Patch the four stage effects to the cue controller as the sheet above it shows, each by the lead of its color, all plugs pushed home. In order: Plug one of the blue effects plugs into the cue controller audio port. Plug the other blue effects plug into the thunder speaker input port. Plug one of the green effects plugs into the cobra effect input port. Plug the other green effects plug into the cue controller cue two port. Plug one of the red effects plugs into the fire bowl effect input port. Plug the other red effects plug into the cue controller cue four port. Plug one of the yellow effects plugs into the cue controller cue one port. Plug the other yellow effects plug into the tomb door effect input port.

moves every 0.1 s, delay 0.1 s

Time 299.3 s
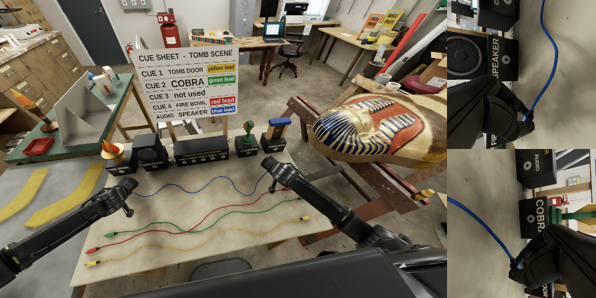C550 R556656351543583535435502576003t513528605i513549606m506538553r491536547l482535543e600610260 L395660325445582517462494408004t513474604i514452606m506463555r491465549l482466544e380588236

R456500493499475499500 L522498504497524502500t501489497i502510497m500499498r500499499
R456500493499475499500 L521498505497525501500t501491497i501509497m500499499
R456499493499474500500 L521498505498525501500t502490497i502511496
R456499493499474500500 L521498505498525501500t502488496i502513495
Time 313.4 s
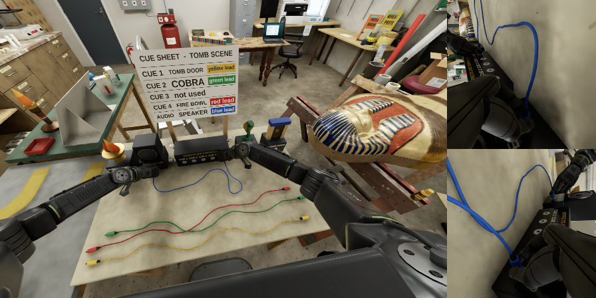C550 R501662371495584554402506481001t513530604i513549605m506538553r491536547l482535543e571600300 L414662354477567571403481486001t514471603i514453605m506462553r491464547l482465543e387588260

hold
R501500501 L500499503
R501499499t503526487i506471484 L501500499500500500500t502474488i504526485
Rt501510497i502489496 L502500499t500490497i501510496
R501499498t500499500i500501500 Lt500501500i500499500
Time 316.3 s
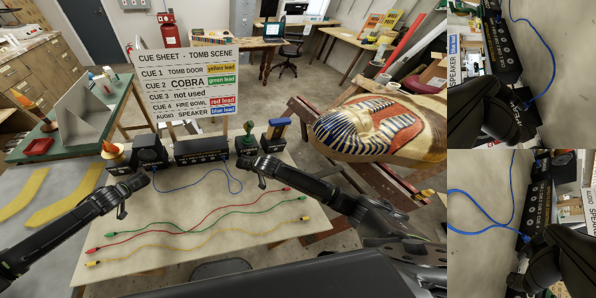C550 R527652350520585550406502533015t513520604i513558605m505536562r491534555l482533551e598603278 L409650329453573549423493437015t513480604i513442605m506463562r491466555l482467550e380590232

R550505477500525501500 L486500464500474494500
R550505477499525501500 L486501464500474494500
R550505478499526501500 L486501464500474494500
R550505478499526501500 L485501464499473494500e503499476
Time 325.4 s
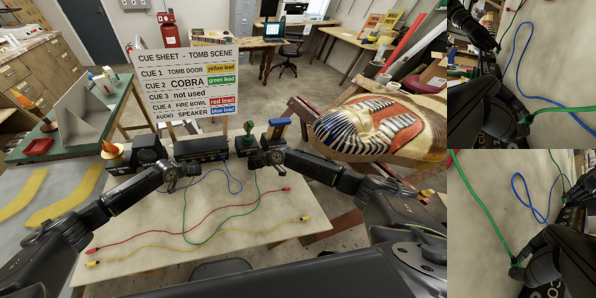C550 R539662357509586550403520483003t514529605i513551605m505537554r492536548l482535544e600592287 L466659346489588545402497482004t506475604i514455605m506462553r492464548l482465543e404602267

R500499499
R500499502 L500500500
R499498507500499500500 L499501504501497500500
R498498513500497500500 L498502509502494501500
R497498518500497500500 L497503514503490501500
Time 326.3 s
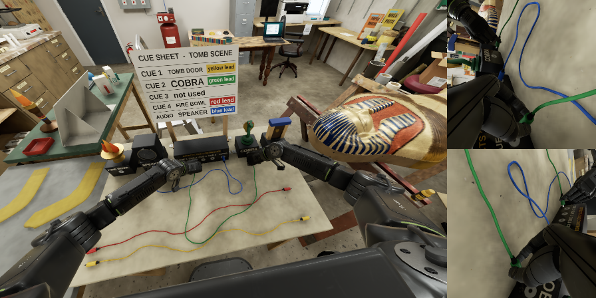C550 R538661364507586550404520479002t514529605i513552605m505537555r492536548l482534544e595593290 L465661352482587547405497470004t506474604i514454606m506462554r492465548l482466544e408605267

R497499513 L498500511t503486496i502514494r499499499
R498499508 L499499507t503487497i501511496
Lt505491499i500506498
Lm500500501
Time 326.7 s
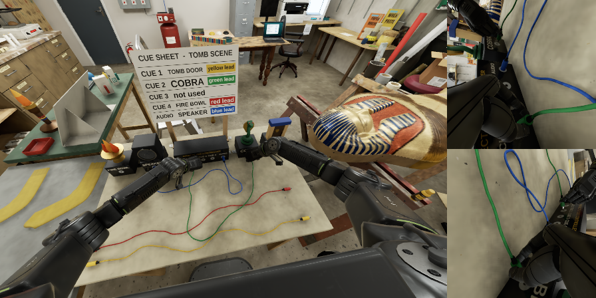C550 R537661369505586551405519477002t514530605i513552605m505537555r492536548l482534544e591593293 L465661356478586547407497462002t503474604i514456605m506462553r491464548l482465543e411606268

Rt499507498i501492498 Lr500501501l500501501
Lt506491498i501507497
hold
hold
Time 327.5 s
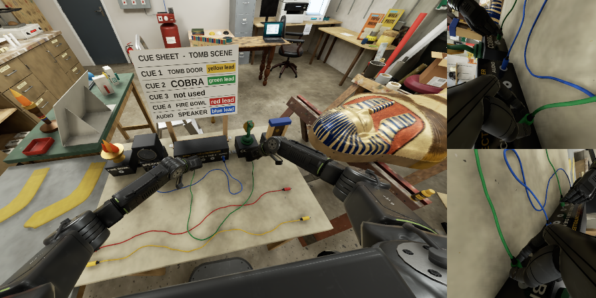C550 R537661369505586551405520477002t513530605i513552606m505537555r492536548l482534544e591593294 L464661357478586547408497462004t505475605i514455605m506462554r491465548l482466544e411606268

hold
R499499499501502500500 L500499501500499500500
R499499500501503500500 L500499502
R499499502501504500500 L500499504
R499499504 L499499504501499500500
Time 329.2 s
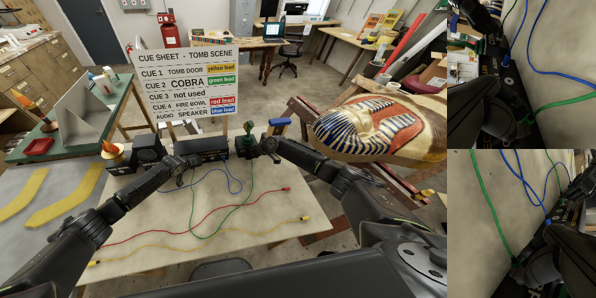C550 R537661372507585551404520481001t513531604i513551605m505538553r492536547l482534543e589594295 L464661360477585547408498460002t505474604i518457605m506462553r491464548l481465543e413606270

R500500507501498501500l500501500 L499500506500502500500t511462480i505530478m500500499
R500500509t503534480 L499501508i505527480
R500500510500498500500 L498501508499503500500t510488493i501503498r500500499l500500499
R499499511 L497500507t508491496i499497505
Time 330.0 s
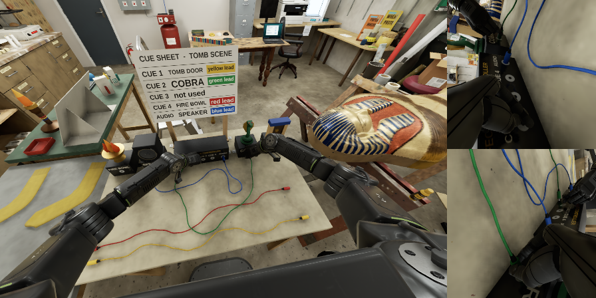C550 R537661376506586551405520478000t515532604i514551606m505538553r492536547l482535543e585594299 L463661363479585548407498464000t508458601i516470600m505463560r492466553l483468547e413604275

Li498489505
Lt505506503
Lt505502501i499495503
Lt507488494i503509495m500500497r500500498l499499500
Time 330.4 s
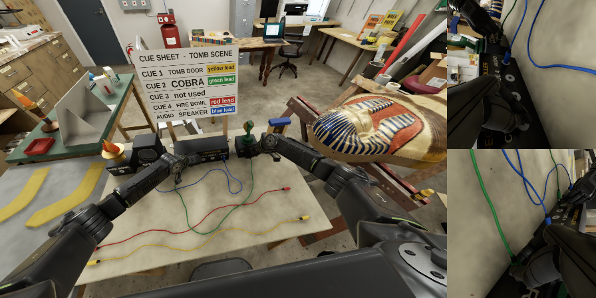C550 R537661375506586551405520478000t514532604i513551605m505538553r492536547l482535543e586594298 L463661363479585549407498464000t507458602i516467601m505463563r491466555l483468549e413604274

L500498500t507486492i504512493m500500498
L501491496498501500500t505497498i501500499r500500499
L500483491498504500500t504515504i499481505m500501501r500500501l500500501
R500501501500500500500 L497476485499510500500t503524506i498474505m500500501r500500502
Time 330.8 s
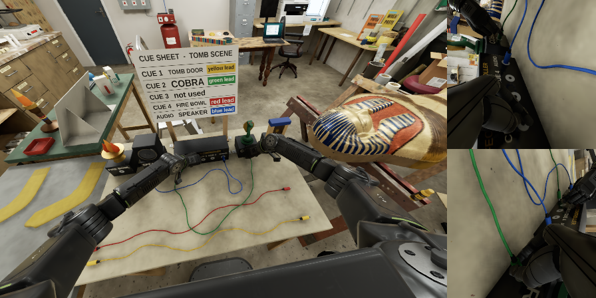C550 R537661375506586551405520478000t514532604i513551605m505538553r492536547l482535543e586594297 L463660362479585549407498464000t508455599i517471599m505463561r492466554l482467548e412604273

L491475481499516500500t503523505i499473505l500500502
L480479483499521499500m500500501
L469486487499524499500i499493501
L460495493499525498500
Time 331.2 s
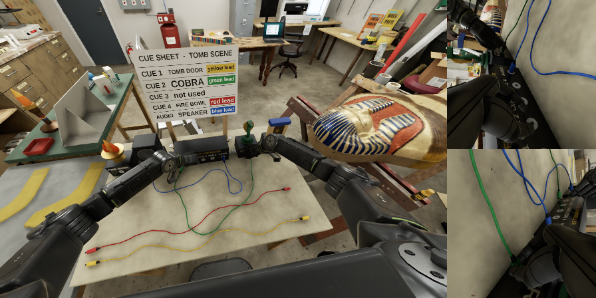C550 R537661374506586551405520478000t514532604i513551605m505538553r492536547l482535543e586594297 L461653357486585550403497477012t511478605i515444605m505463562r492466555l482467550e405600271

L457502497499525498500t501501500i499500500
R500500501 L460508500499523498500i499500500
L466510501500520498500i499500500
L474511501500516498500i499500500
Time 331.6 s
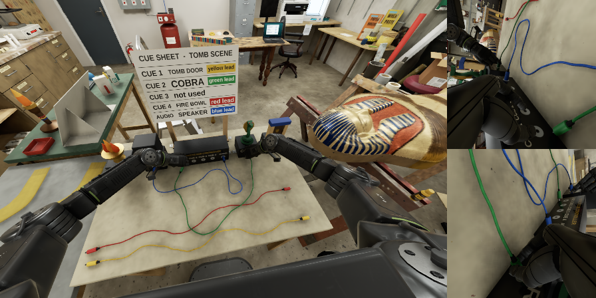C550 R537661374506586551405520478000t514532604i513551605m505538553r492536547l482535543e586594297 L449653356500586551400498503014t512480605i514442605m505463562r492466556l482467550e400595270

L481509500500512499500i499500500
Rt505534480 L488506499
hold
hold
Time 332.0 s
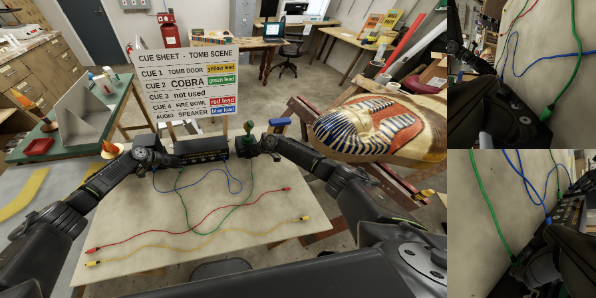C550 R537661374506586551405520478000t514532604i513551605m505538553r492536547l482535543e586594297 L442656356509586550402500518015t512480605i513442605m505463562r492466556l482467550e402596272

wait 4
L501500500
hold
hold
hold
L504505499501501500500
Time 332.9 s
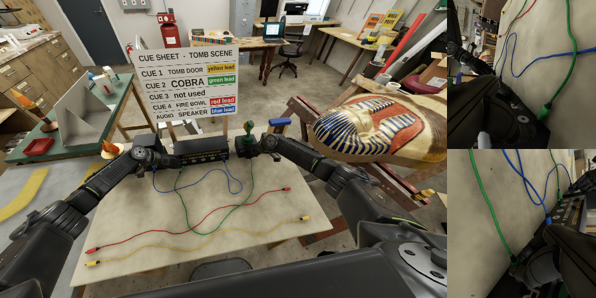C550 R537661374506586551405520478000t515532604i513551605m505538553r492536547l482535543e586594297 L442657356509586550402500518015t512480605i513442605m505463562r492466556l482467550e402596272

L507511499501503499500
L509518498502504499500
L509522498502504499500
L507523497
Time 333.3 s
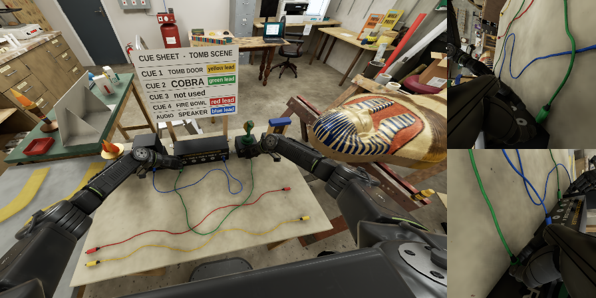C550 R537661374506586551405520478000t515532604i513551605m505538553r492536547l482535543e586594297 L443659356511586551402500521015t512480605i513442605m505463562r492466556l482467550e404597272

L505521498t501496499i500502500
L503516499t501494499i500504500
L501513499t501494500
Li499504500
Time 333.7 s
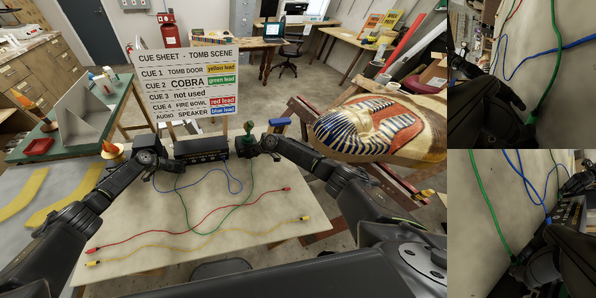C550 R537661374506586551405520478000t515532604i513551605m505538553r492536547l482535543e586594297 L445666356513585551403501523011t512477604i513443605m505464562r492466556l482467550e408600273

Lt500497500i500504500
Lt500496500i500504500
Lt500495500i500505500
Li501505500
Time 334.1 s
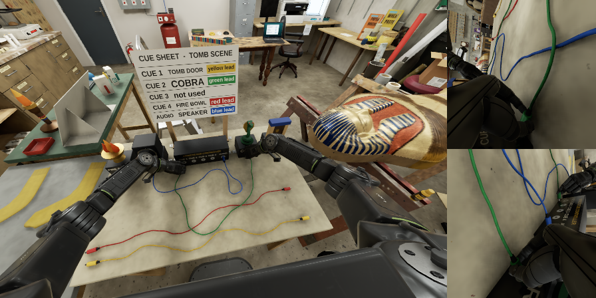C550 R537661374506586551405520478000t515532604i513551605m505538553r492536547l482535543e586594297 L445668356513585551403501523006t512473605i513447605m505464562r492466556l482467550e409601273

Lt501497499i501503499
Lt501492497i501508497m500500498r500500499l500500499
Lt502486495i502513495m500500497r500500497l501500498
Lt502485495i503515495
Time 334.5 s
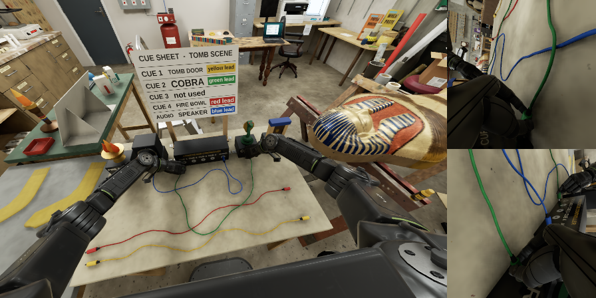C550 R537661374506586551405520478000t515532604i513551605m505538553r492536547l482535543e586594297 L445668356513585552403501523003t512472605i513448606m505463562r492466556l482467550e409601274

Li503515495m500500497l501500498
L500500499m500500497r500500498l500500498
L501494498500499501500r500500498
L503488497500496501500t502486495m500500497r500500498l500500498
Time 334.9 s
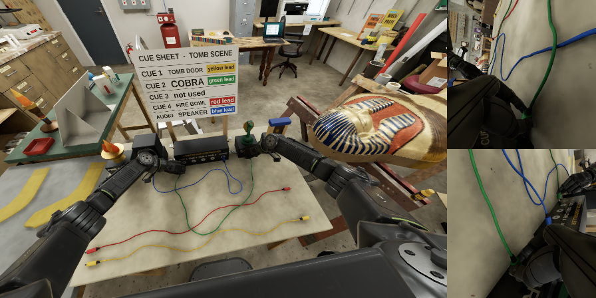C550 R537661374506586551405520478000t515532604i513551605m505538553r492536547l482535543e586594297 L445668356513585552403501523002t512470604i514449605m505463558r492466553l483467547e409601274

L510480495500492502500t502488496i501512496r500500498
L518476492500487502500t502493497i500508497m500500498r500500498l500499498
L530478486500483502500t501494498i499506498m500500498r500500498e477490488
L540483481500480502500r500499498e482491490
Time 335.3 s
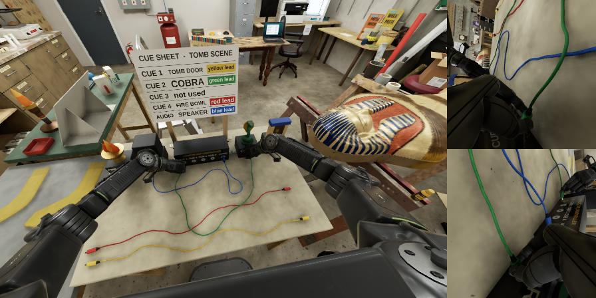C550 R537661374506586551405520478000t515532604i513551605m505538553r492536547l482535543e586594297 L448663355507585552401498516002t512471604i514449606m505463555r492466550l482467545e405600270

L545488479500479501500r500499499l500499499
L544492480500480500500t501491498i501508498
L537495488500484499500t501490497i501509497m500499499r500499499
L527498496500488499500t502488496i502511496l500500499
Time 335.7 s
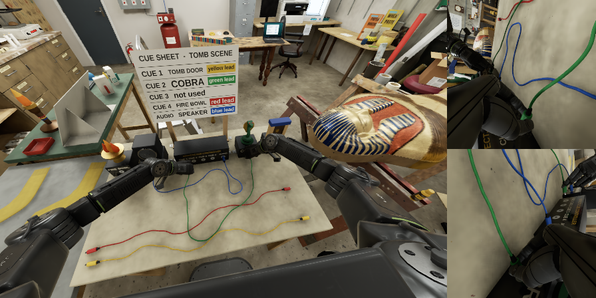C550 R537661374506586551405520478000t515532604i513551605m505538553r492536547l482535543e586594297 L459659349493585552400495495003t513471604i513449605m505463554r492465549l482465544e400598268

L517499500500492500500t501493498i501506498
hold
Lm500500501l500500501
L501500500i501507498r500500501
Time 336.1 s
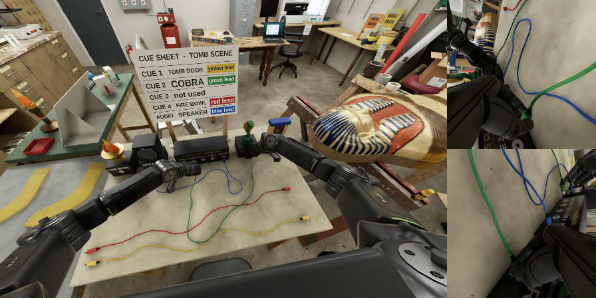C550 R537661374506586551405520478000t515532604i513551605m505538553r492536547l482535543e586594297 L466659348488585551401496484003t513471604i513449605m505462553r492465548l482465543e403601268

hold
hold
L497502506501500500500
L495505512
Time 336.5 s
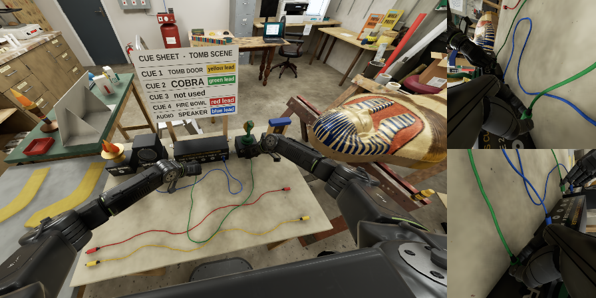C550 R537661374506586551405520478000t515532604i513551605m505538553r492536547l482535543e586594297 L466659348488585551402496483003t513471604i513449605m505462554r492465549l481465544e404601268

L493506518
L493505521
L494503519
L496501517501500500500
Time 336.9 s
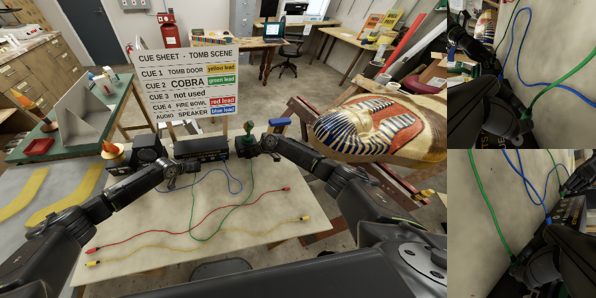C550 R537661374506586551405520478000t515532604i513551605m505538553r492536547l482535543e586594297 L464661354488585551401496483003t513471604i513449605m505462554r492465549l481465544e406601270

L497501513
L498500511
L498499509
L498499508
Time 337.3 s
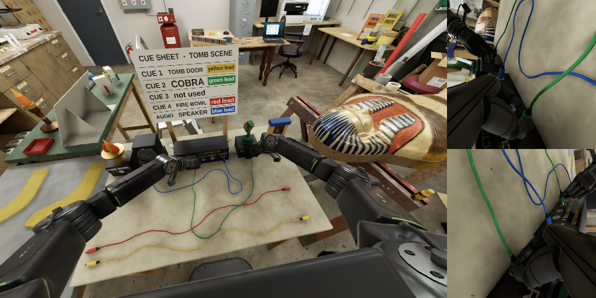C550 R537661374506586551405520478000t515532604i513551605m505538553r492536547l482535543e586594297 L463661358488585552401496483003t513471604i513449605m505462554r492465549l481465544e408600273

hold
L499500504t499493498i501508498
Lt499491497i501509497r500500499
Lt499490497i502511497m500500499l501500499
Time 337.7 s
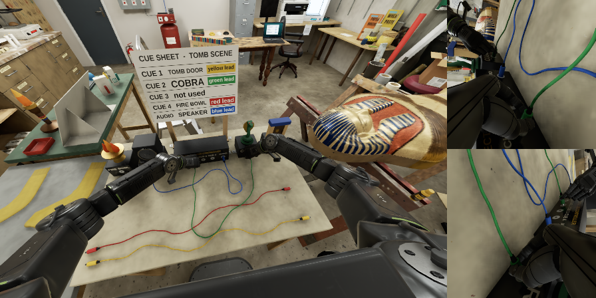C550 R537661374506586551405520478000t515532604i513551605m505538553r492536547l482535543e586594297 L463661360488585552401496483003t514471604i513449605m505462554r492465549l481465544e409600275

Lt499488496i502512496r500499499
Lt499487495i502513495
Lt499482493i502518492
L499499502t501472486i505528485
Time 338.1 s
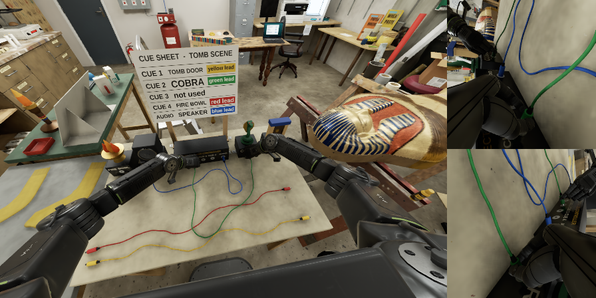C550 R537661374506586551405520478000t515532604i513551605m505538553r492536547l482535543e586594297 L463661360488585552401496483002t514471604i513450605m505462553r492464548l482465543e409600275

L498499503t503466481i508533480
L498499505
Rt505534479i507466479 L497499506500501500500i507533479r499500499
L496499508500502500500
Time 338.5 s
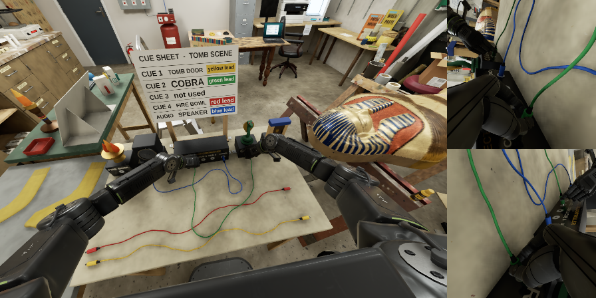C550 R537661374506586551405520478000t515532604i513551605m505538553r492536547l482535543e586594297 L463661360488585552401496483001t514470604i513450605m505462553r492464548l482465543e409599275

L496499509
L496499510
L496499511501501500500
hold
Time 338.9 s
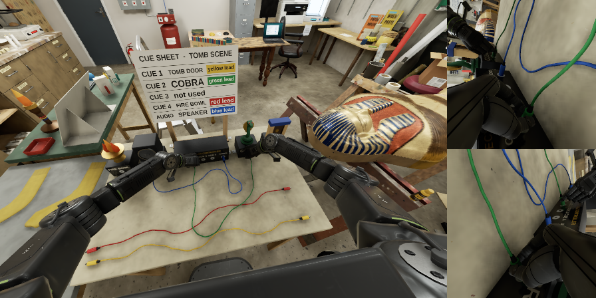C550 R536661375506586551405520478000t515532604i513551605m505538553r492536547l482535543e586594298 L462661362489585552401496486001t515469604i514450605m505462553r491464547l482465543e410599277

hold
Lt502466480l500499500
Rt505528485i506471485m500500499r499501499l500500499
hold
Rt505531482i507468482
Rt506534479i508466479
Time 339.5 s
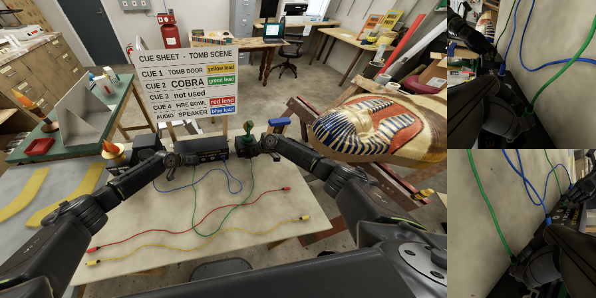C550 R536661375506586551405520478000t515532604i513551605m505538552r491537547l481535542e585594298 L462661363490585552401496487000t516469604i514450605m505462553r491464547l482464543e410599278

L499500502
Rt504527486i506473486 L500499499t501474487i504526486
R500501500t501510497i501490497 L500499498500500500500t500490497i501510497
Rt500499500i500501500 Lt500501500i500499500
Rt500499500i500501500 Li500499500
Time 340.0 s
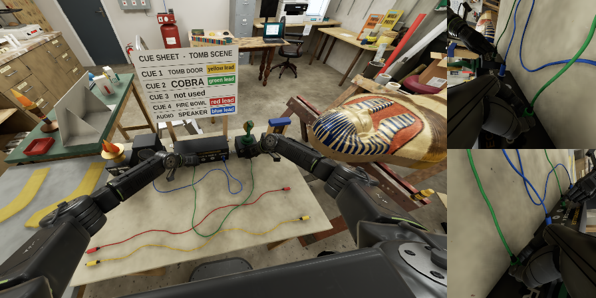C550 R537661374506586551405520477002t515531604i513552606m505538552r491537546l481535542e586594297 L462661362490585552401496487002t516470604i514449605m505462553r491464547l482464543e410599277

Rt500498500i500501500 Lt500501500i500498500
Rt500498500i500501500 L500500499t500502500i500498500
Rt500493500i500505500m500500501r500499501l500500501 Lt500507500i500495500m500500501r500501501l500501501
Rt499491500i500507499m500497503r501497503l500499503 Lt498509500i499494500m500501505r500500503l500500502
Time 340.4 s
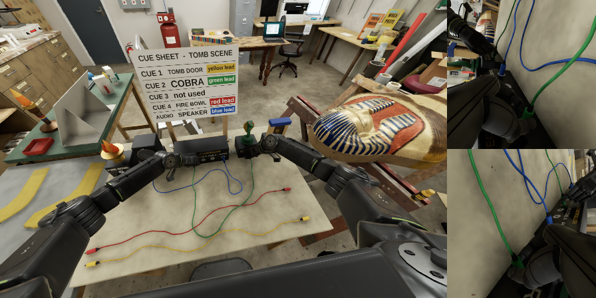C550 R537662374506586551405520478005t515528604i513554606m506538552r491537547l481535542e586594296 L462661361490585551401496487006t516473604i514446605m505462553r491464547l482464543e410599275

Rt498493500i500504499m500499505r500498506l501497504 Lt497506500i499497500m500500505r500501503l500501503
Rm500500505r500499504l501499503 Li499499500m500500505r501502504l501502505
Ri500499500m500500505r500500502l501498503 Lm500500505r500501505
Rm500500505r500500502 Lt499500500m500500502r500501504l500500502
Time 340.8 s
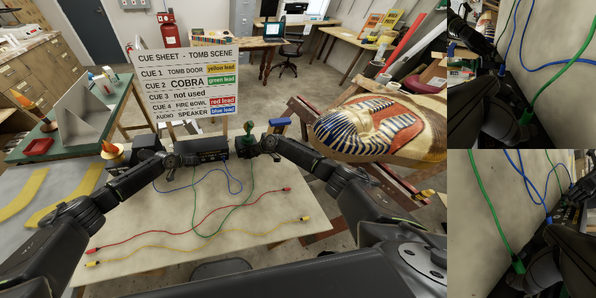C550 R537662374506586551405520478015t513521604i513559605m506537557r491534551l482533546e586594296 L462661361489585552401496487015t514480604i513442605m505463559r492466551l482466547e410599275

R500497497l501499502 L500497497m500500502r500500503l500500501
R501491493500501500500 L501491492500499500500m500500501l500500501
R502485488500502500500m500500501r500500502l500500501 L501483485500497500500r500500501
R503482486500507501500l500500501 L499476476500492499500m500500501
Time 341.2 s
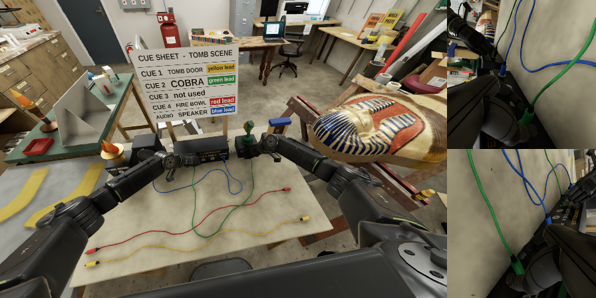C550 R537661373506586551404520478015t513521604i513559605m506537561r492534553l483532548e587594295 L462660360489585551401496486015t513480604i513442605m505463561r492466555l482467549e409598275

R504481484501512501500l500500501 L494472469500486499500
R505482482501517502500r500500501 L485475463501481499500
R507482480502521502500l500501501 L475481458501477499500
R509485478502523503500 L466489456501475499500
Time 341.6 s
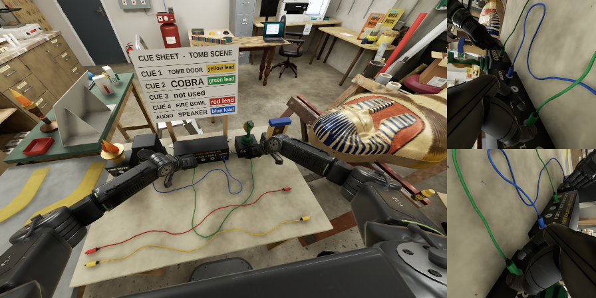C550 R539655368512585551402519491014t513521604i513559605m506536562r492534555l482532549e594591292 L460652351483585549404496472015t513480604i513442605m505463562r492466555l482467549e401598268

R512487477502523503500 L461494455501474499500
R514490477502524504500 L458498456501474499500
R516493477502524504500 L457500456500474499500
R518496478502524503500 L457501456500474499500
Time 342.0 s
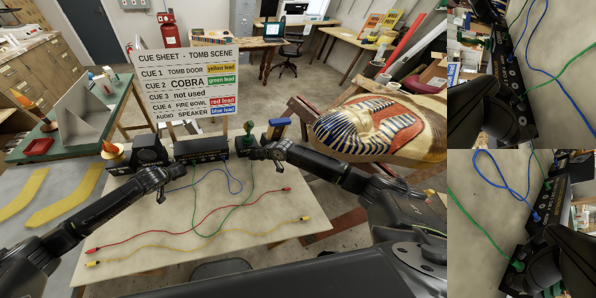C550 R542652363521585549402517513014t513521604i513559605m506536562r492534555l482533550e602590286 L449650339472585545413498451015t513480604i513442605m505463562r492466555l482467549e393601253

R519498478502524503500 L456501456500474499500
R519500479502524503500 L456501456500474499500
R519500479502524503500 L456501456500474499500
R519500479502524503500 L456501456500474500500
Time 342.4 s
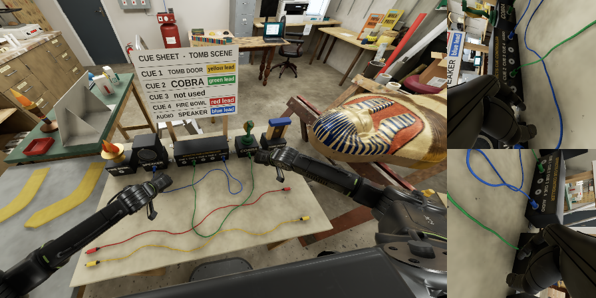C550 R549651355531585543409512540014t513521604i513559605m506536562r492534555l482533550e607591278 L434651324462586534432499426015t513480604i513442605m505463562r492466555l482467549e388600238

R520500479502524503500 L456502456500474500500
R520501479502524503500 L456502456500474500500
R520501479502524503500e507503482 L456502456500474500500
R520501480502525502500 L456502456500473500500
